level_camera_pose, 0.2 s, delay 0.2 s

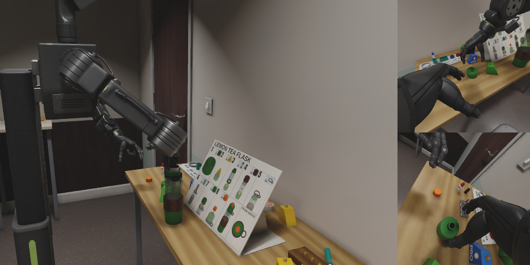R -127 497 1314, -2 100 0, 6 0 100, 70, tips 13 -2 105, 20 81 105, 6 81 105, -8 34 55, -18 33 50. L -294 460 1355, 17 82 -54, -96 1 -29, 77, tips 13 6 104, 20 -84 105, 5 -84 105, -8 -33 55, -18 -33 50. Base. Camera 586, 0 24 97, 100 -2 0
R468624579498600500506500600070t500500500i500500500m500500500r500500500l500500500 L427615589517582446404501471077t500500500i500500500m500500500r500500500l500500500 B500500500

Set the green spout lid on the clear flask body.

R468629580500600500503500600070t499500500l500500499 L421616596517587453406500467078
